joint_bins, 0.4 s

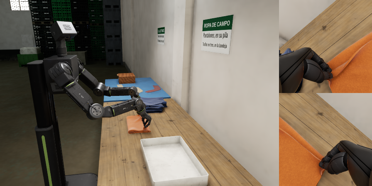R joints 34 13 -32 71 22 -69 26, 596 -114 849, -18 11 -98, 98 4 -18, 0, tips 11 39 103, 18 37 104, 3 42 107, -10 38 103, -23 39 91. L joints 35 12 -31 68 21 -68 25, 607 119 849, -18 -11 -98, -98 4 18, 0, tips 13 -29 105, 17 -40 105, 5 -42 106, -11 -38 102, -23 -40 92. Torso joints 813. Base. Camera 366 -1405 1470, 14 95 -28, 99 -15 -1

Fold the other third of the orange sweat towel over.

144 122 116 95 134 135 128 0 128 128 128 128 128 128 128 128 128 128 128 128 128 128 128 145 121 115 91 134 136 129 2 128 128 128 128 128 128 128 128 128 128 128 128 128 128 128 128 128 128 128
